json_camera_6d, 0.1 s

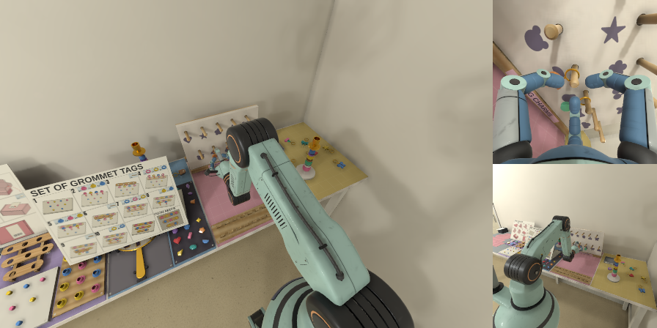R -138 -47 895, -43 -68 60, 71 -66 -23, 34, tips 0 -25 133, 22 12 132, -22 12 132. Base. Head -25 47. Camera 1562, 0 -68 -73
{"arm": {"position": [-0.138, -0.047, 0.895], "rotation": [-0.553, -0.329, -0.766, 0.714, -0.660, -0.233], "gripper": 0.034, "thumb": [0.000, -0.025, 0.133], "index": [0.022, 0.012, 0.132], "middle": [-0.022, 0.012, 0.132]}, "base": [0.000, 0.000, 0.000], "head": [-0.436, 0.821]}

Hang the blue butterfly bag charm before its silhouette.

{"arm": {"position": [-0.120, -0.028, 0.864], "rotation": [-0.552, -0.327, -0.767, 0.715, -0.659, -0.234], "gripper": 0.034, "thumb": [0.000, -0.026, 0.133], "index": [0.022, 0.013, 0.132], "middle": [-0.021, 0.012, 0.132]}, "base": [0.000, 0.000, 0.000], "head": [-0.436, 0.821]}
